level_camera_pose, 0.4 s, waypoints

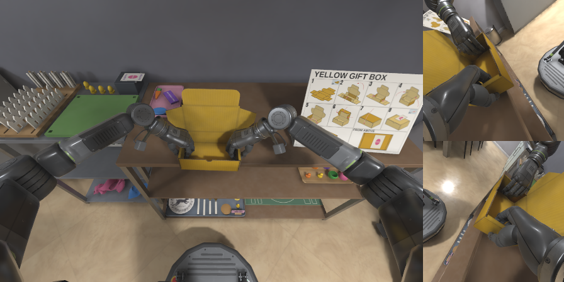R 104 538 365, 0 100 0, -100 0 6, 6, tips 15 42 123, 21 62 124, 5 63 124, -12 63 121, -27 63 109. L -112 543 374, 0 100 0, -100 0 0, 5, tips 15 -38 124, 21 -58 126, 5 -59 125, -12 -60 121, -28 -60 109. Base. Head 0 49. Camera 1395, 0 77 63, 100 0 0
R526635341500600500400500506006t500500500i500500500m500500500r500500500l500500500 L472636344500600500400500500005t500500500i500500500m500500500r500500500l500500500 B500500500 E500500

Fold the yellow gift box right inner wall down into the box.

R528633342500600500400500504000t501510496i500495498m500498499r500498500l501498499 L474635343500600500400500497000t502486495i499507498m500503499r500502499 E499500
